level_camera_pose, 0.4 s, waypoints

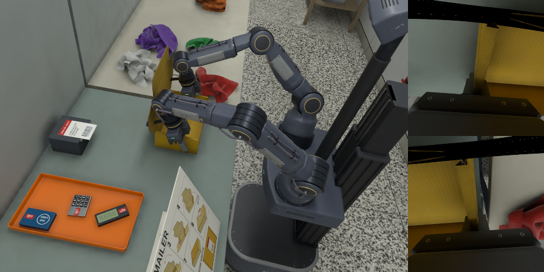R 69 936 1044, 33 94 -5, 15 0 99, 9. L 34 929 796, 38 92 -6, 15 0 99, 9. Base. Camera 958, 8 73 68, 99 -11 0
R517734511533594495515500599009 L508732449538592494515500599009 B500500500

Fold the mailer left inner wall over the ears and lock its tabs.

R518736511536593496514499599008 L509738449543590493515501599008
